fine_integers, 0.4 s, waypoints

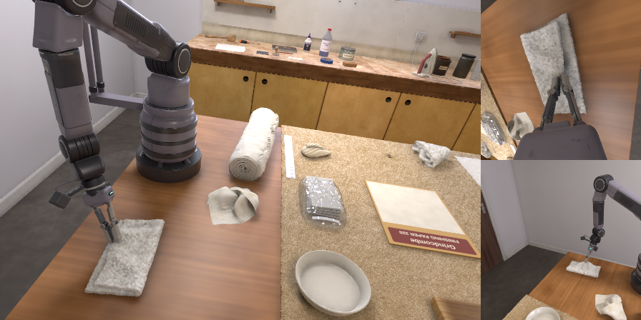R 373 -7 53, 25 37 -90, 9 -93 -36, 3. Camera 840 265 567, -86 -4 -52, -11 99 11
37322,-659,5306,-27413,-601,-3685,299

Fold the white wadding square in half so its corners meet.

37438,-2657,3442,-25640,-281,-3306,12
